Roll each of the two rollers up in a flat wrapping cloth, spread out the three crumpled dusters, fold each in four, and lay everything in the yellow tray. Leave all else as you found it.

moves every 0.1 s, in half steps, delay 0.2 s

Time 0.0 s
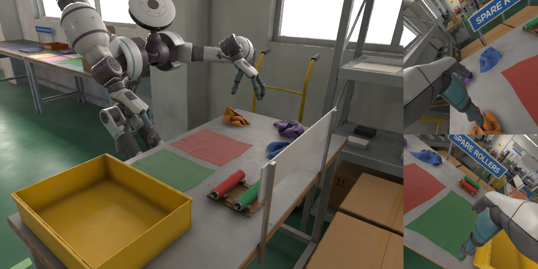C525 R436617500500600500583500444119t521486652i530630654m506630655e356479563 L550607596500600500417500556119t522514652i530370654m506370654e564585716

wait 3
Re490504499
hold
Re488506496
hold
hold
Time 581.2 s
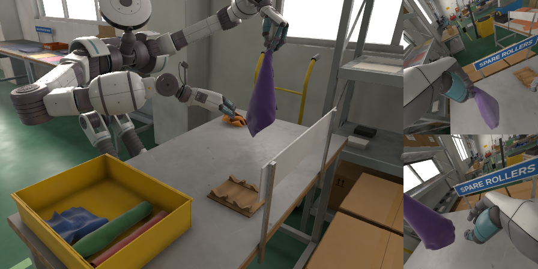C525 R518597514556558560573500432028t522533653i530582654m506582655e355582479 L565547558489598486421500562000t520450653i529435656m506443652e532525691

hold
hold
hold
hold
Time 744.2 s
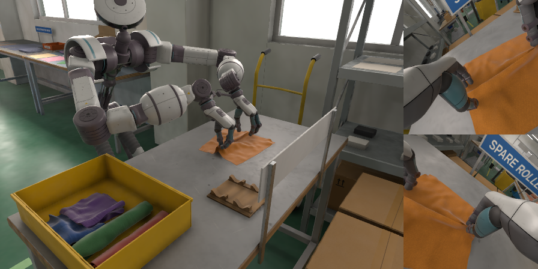C525 R519643532500600500581500442000t520548653i527565655m506562653e393610501 L549648578500600500419500559046t521476653i530409654m506408655e532586710

L500510500
hold
hold
L500508502
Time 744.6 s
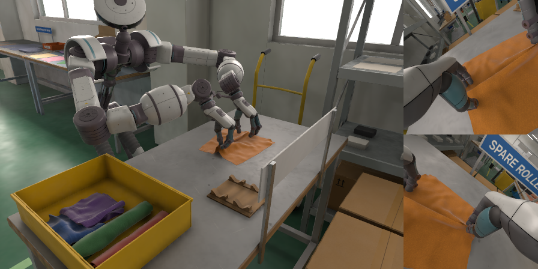C525 R519643532500600500581500442000t520548653i527565655m506562653e393610501 L549650578500600500419501559046t521476653i530409654m506409654e531587710

hold
Lt500498500i500501500m500501500
Lt500494500i500504500m500505500
Lt500491500i500508500m500508500
Lt500488500i500510500m500510500
Lt500496500i500504500m500502500
Lt501489497i500506498m500503499
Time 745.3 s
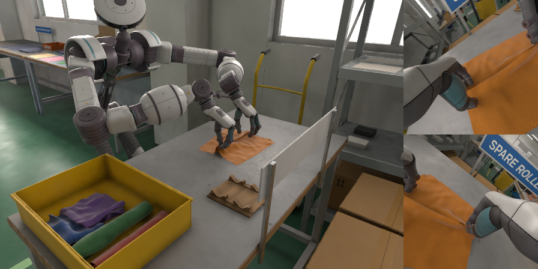C525 R519643532500600500581500442000t520548653i527565655m506562653e393610501 L549650578500600500419500559038t521471653i530413654m506414654e531587710

Lt502478494i500513497m500507498
Lt503472491i500517495m500510497
L500504500
Lt501488496i500509497m500505499
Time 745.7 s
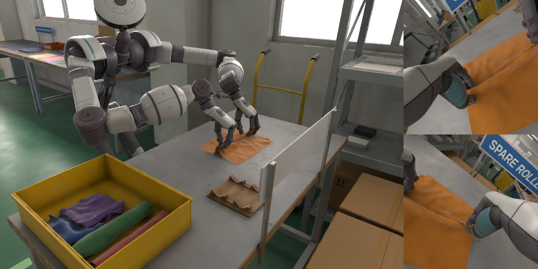C525 R519643532500600500581500442000t520548653i527565655m506562653e393610501 L549650578500600500419500559015t522457651i530424653m506421653e531587710

Lt501491497i500507498
Lt500494498i500506499m500501501
Lt500498500i500505500
Lt499501501i500502500m500499502
